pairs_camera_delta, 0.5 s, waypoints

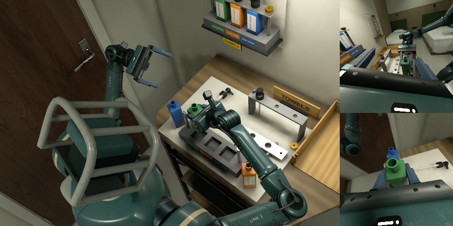R 93 -5 1244, -44 -15 88, 73 -63 26, 46. L -31 -153 1197, 85 36 -39, -41 91 -4, 110. Base. Camera 1203, -20 -57 -80

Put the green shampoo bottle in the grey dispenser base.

R: position x=-3 y=+21 z=+8 rotation rx=-0.9 ry=-2.5 rz=-3.3 grip=-6 | L: position x=+0 y=+0 z=+0 | base forward=+0 left=+0 turn_left=+0.0
